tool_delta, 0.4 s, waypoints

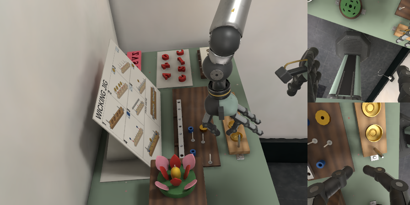R 126 705 693, 8 100 -1, 99 -8 -12, 16, tips 0 -19 144, 23 101 130, 0 15 145, -23 102 130. L 268 465 493, 0 100 0, -22 0 98, 126, tips 0 76 145, 23 -74 147, 0 -74 147, -23 -74 147. Base. Camera 800, -8 63 77, 99 12 0

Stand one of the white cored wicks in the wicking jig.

R454459520494500489484t500503500i500502499m500499501r500501499 L500501500 B500500500
